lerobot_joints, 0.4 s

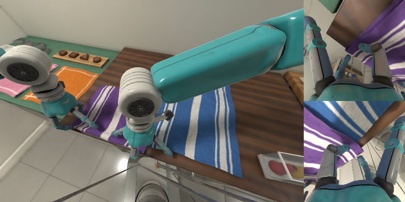R joints 57 7 -96 90 66 -67 -63, 214 35 867, -20 7 -98, -92 32 22, 30, tips 0 -22 123, 95 0 110, 0 22 123, -94 0 110. L joints 45 53 -84 104 -114 70 46, 298 282 864, -21 6 -98, 93 -31 -22, 31, tips 0 22 123, 94 0 111, 0 -22 123, -96 0 108. Torso joints 631. Base. Head -1 56. Camera 147 -1 1214, 56 -1 -83, -1 -100 0
{"right_j1.pos": 57.1, "right_j2.pos": 7.3, "right_j3.pos": -95.9, "right_j4.pos": 89.8, "right_j5.pos": 65.6, "right_j6.pos": -67.2, "right_j7.pos": -63.0, "right_grip.pos": 24, "right_thumb_x.pos": 0.0, "right_thumb_y.pos": -22.0, "right_thumb_z.pos": 123.1, "right_index_x.pos": 95.1, "right_index_y.pos": 0.0, "right_index_z.pos": 109.6, "right_middle_x.pos": 0.0, "right_middle_y.pos": 21.8, "right_middle_z.pos": 123.2, "right_ring_x.pos": -94.2, "right_ring_y.pos": 0.0, "right_ring_z.pos": 110.4, "left_j1.pos": 44.6, "left_j2.pos": 53.1, "left_j3.pos": -84.2, "left_j4.pos": 103.7, "left_j5.pos": -114.0, "left_j6.pos": 70.5, "left_j7.pos": 45.5, "left_grip.pos": 24, "left_thumb_x.pos": 0.0, "left_thumb_y.pos": 22.3, "left_thumb_z.pos": 123.1, "left_index_x.pos": 93.7, "left_index_y.pos": 0.0, "left_index_z.pos": 110.8, "left_middle_x.pos": 0.0, "left_middle_y.pos": -21.9, "left_middle_z.pos": 123.3, "left_ring_x.pos": -96.2, "left_ring_y.pos": 0.0, "left_ring_z.pos": 108.5, "t1.pos": 631.3, "forward.pos": 0.0, "left.pos": 0.0, "turn_left.pos": 0.0, "pan.pos": -0.7, "tilt.pos": 55.8}

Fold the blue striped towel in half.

{"right_j1.pos": 57.6, "right_j2.pos": 7.7, "right_j3.pos": -95.5, "right_j4.pos": 90.6, "right_j5.pos": 65.9, "right_j6.pos": -67.6, "right_j7.pos": -62.8, "right_grip.pos": 26, "right_thumb_x.pos": 0.0, "right_thumb_y.pos": -24.0, "right_thumb_z.pos": 123.1, "right_index_x.pos": 96.9, "right_index_y.pos": 0.0, "right_index_z.pos": 107.9, "right_middle_x.pos": 0.0, "right_middle_y.pos": 23.8, "right_middle_z.pos": 123.3, "right_ring_x.pos": -96.3, "right_ring_y.pos": 0.0, "right_ring_z.pos": 108.3, "left_j1.pos": 45.0, "left_j2.pos": 53.5, "left_j3.pos": -83.9, "left_j4.pos": 104.3, "left_j5.pos": -113.6, "left_j6.pos": 70.9, "left_j7.pos": 45.6, "left_grip.pos": 26, "left_thumb_x.pos": 0.0, "left_thumb_y.pos": 23.7, "left_thumb_z.pos": 123.0, "left_index_x.pos": 95.9, "left_index_y.pos": 0.0, "left_index_z.pos": 108.6, "left_middle_x.pos": 0.0, "left_middle_y.pos": -24.0, "left_middle_z.pos": 123.4, "left_ring_x.pos": -96.1, "left_ring_y.pos": 0.0, "left_ring_z.pos": 109.0, "t1.pos": 631.4, "forward.pos": 0.2, "left.pos": 0.0, "turn_left.pos": 0.0, "pan.pos": -0.7, "tilt.pos": 55.8}
